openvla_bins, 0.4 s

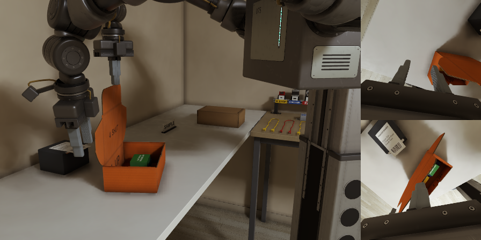R -200 -121 883, 0 97 23, 74 -15 65, 0. L -223 56 658, 1 89 45, 5 -45 89, 48. Base. Camera 1191, 0 -97 -23

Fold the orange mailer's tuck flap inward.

164 143 131 128 128 128 0 128 128 128 128 128 128 112 128 128 128
